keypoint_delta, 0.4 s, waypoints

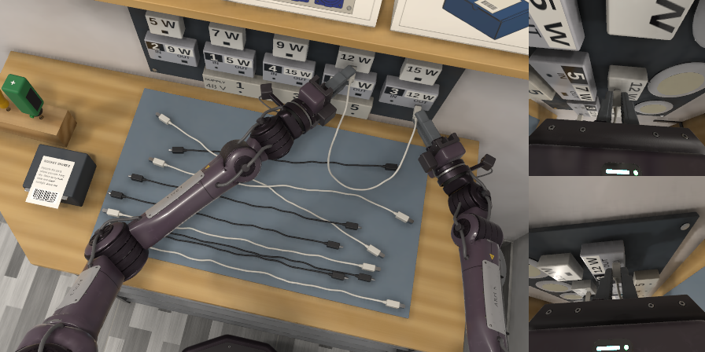R 342 1027 527, -39 0 92, 0 100 0, 13. L 172 926 573, 74 1 68, 1 -100 0, 13. Base. Camera 1202, 0 93 36, 100 0 0

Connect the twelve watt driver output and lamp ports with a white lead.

R503499515501512501501487501 L504500514500510501500485501 B500500500
